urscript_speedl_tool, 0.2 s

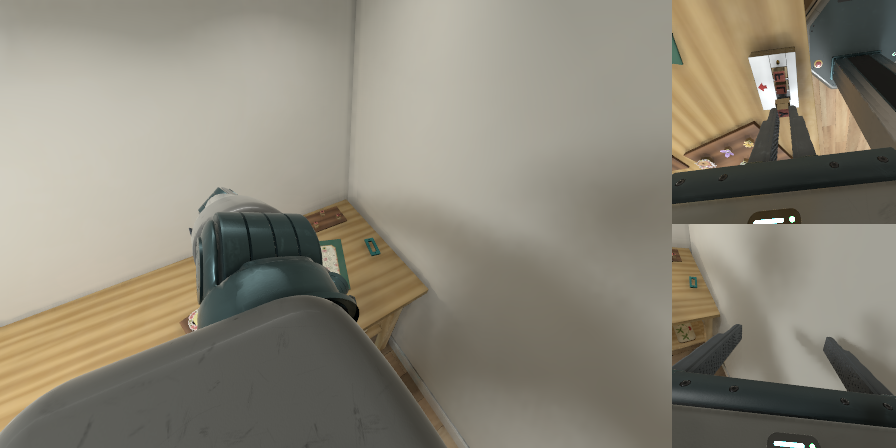R 492 208 -16, 31 57 76, 94 -31 -15, 128. L -102 774 269, -34 94 -8, 40 7 -91, 16. Base. Head 66 46. Camera 849, 0 72 70, 100 0 0

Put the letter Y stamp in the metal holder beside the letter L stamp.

speedl(in_tool([0.000, 0.000, 0.000, 0.00, 0.00, 0.00]), a=5) # right
rq_move(0) # right
speedl(in_tool([0.017, 0.000, 0.046, 0.02, -0.05, 0.00]), a=5) # left
rq_move(255) # left
set_base([0.000, 0.000, 0.00])
set_head([0.00, 0.00])
